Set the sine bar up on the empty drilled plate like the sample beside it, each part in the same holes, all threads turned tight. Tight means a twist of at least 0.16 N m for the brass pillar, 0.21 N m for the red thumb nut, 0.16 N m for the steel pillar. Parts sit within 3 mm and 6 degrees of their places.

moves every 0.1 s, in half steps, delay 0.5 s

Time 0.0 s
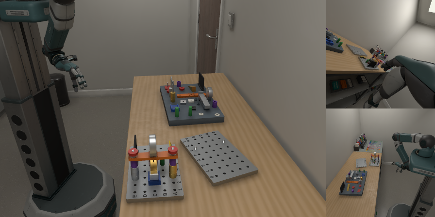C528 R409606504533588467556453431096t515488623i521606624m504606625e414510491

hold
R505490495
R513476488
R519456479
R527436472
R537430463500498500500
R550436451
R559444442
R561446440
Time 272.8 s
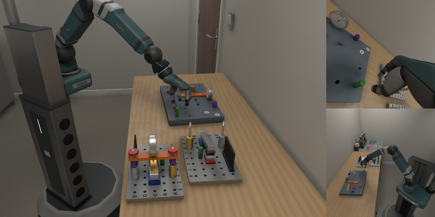C528 R515624490498599485594496466016t515525625i515568625m506544574e423525543

hold
hold
R504500515500498500500
R507498531500494500500
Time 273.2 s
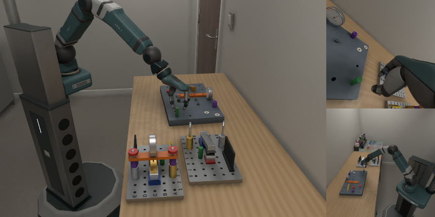C528 R514623489498599485594496465016t515525625i515568625m506544574e423525542

R513498550500492500500
R518498567500488500500
R523498586500484500500
R527496599500482500500
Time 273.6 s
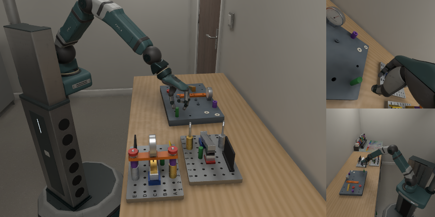C528 R515624489498599485594496465016t515525625i515568625m506544574e423525542

R527496605500482500500
R526498607500482500500
R528498607500480500500
R530496610500480500500
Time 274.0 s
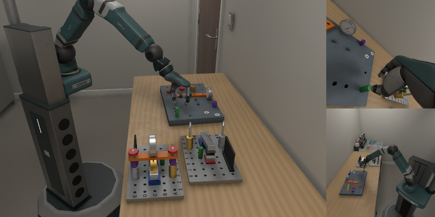C528 R518623501499599485596496472016t515525625i515568625m506544574e424524546

R530496610502480500500
R528498607502482500500
R528498607500482500500
R528498609500480500500
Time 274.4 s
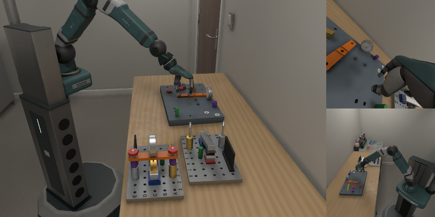C528 R523623522501599485599496485016t515525625i515568625m506544574e424522554

R528500609500480500500
R527504605500482500500
R522512592500484500500
R519520578500488500500
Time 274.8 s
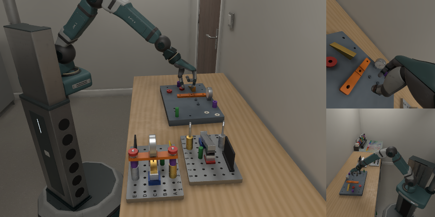C528 R529622544503599485600496499016t515525625i515568625m506544574e426521562

R513528550502492498500
R505534523
R501526508
R500514502500500500500
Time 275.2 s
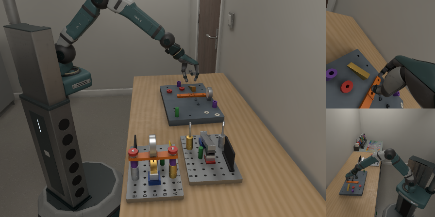C528 R535622566505599485599497514016t515525625i515568625m506544574e429523569

R500506502
hold
hold
hold
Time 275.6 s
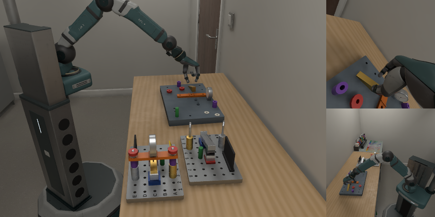C528 R537629574506599486598496518016t515525625i515568625m506544574e433527573

R502510498
R503520496
R503526496
R502526498
R500524500
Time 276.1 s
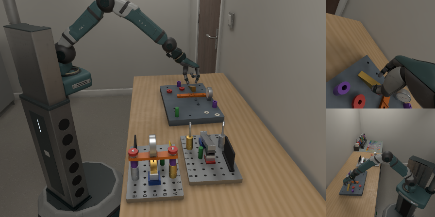C528 R537630575506599486598496518016t515525625i515568625m506544574e434527573

R500520500
R500510500
hold
hold
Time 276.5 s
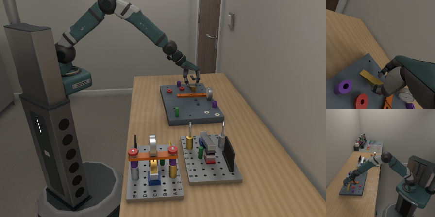C528 R538634574506599486598496518016t515525625i515568625m506544574e436529573

Rt500507500i500495500
hold
Rt500506500i500495500
Rt500505500i500495500
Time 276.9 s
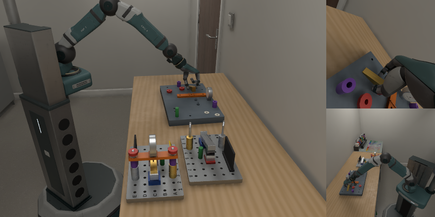C528 R538637574506599486598496518016t515525625i515568625m506544574e438531573

Rt500500499i500497500
Rt501506498i501494498
Rt501512496i502489496m500500497
Rt501517495i502485495
R500498500i502486495m500500497
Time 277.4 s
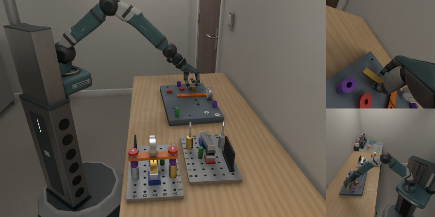C528 R538637574506599486598496518008t515531625i515564626m506544574e437531573

R500488500m500500497
R498478498m500500497
R491472482500504500500m500500497
R479470464500506500500
R469472441500510500500m500500497
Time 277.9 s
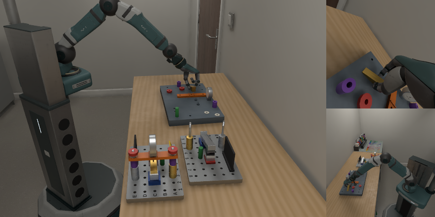C528 R538637574506599486598496518006t515532624i516562625m506544572e438531573

R461478423500514500500
R455486410500516500500
R452490406500518500500m500500497
R450492401500518502500
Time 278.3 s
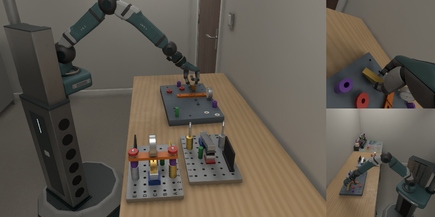C528 R537634573506599486598496517006t515532624i516562625m506544568e436529572

R450492401500520502500
R450492401500520500500
R448492401500520500500
R448494401500520500500
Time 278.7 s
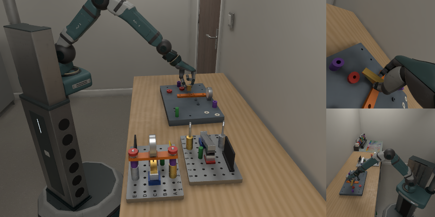C528 R529630558505599485600496508006t515532624i516562625m506544566e430523567

R448494399500520500500
R450492399498520500500
R448492399500520502500
R448494401500520502500
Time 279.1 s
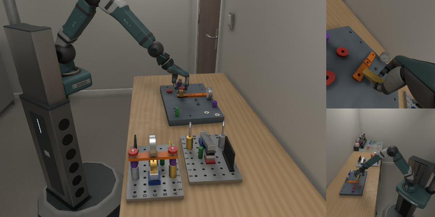C528 R519628538503599485600496494006t515532624i516562625m506544563e423519560

R448494401500520500500
R448494401498522500500
R448498399498522500500
R450510401500520500500
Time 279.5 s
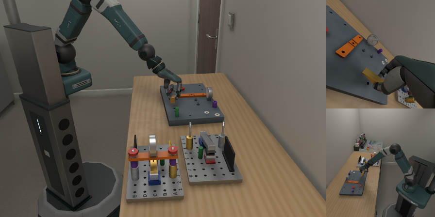C528 R509627518501599485598496479006t515532624i516562625m506544563e418517554

R451524410500518500500
R460540429500514500500
R473550449498510500500
R484552473
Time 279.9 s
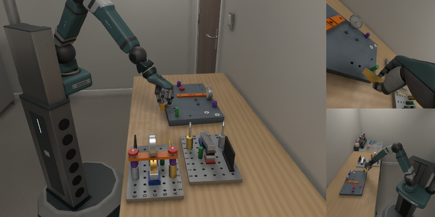C528 R498626498498599485593496464006t515532624i516562625m506544563e414516547

R492544489
R496526499
R500512500500500500500
R500504500
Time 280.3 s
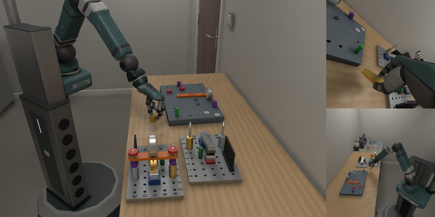C528 R489631480496599485588496452006t515532624i516562625m506544563e414520539

R500502500
hold
hold
hold
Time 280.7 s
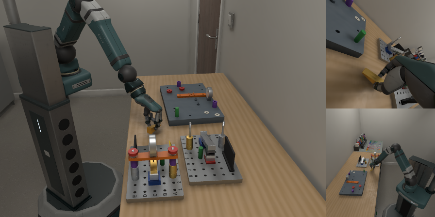C528 R487640477496599485587496450006t515532624i516562625m506544563e417524535

R500506502
R498512502t503515495m500501500
R498516500
R500512500502502500500
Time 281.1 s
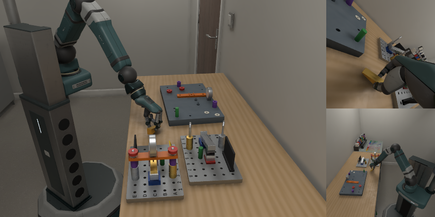C528 R487641476496599485587496450006t515532624i516562625m506544563e417525534

R500506498507512495500
R498500498514522490500
R496498497516528486500
R496498497516528486500
R496498497516528486500
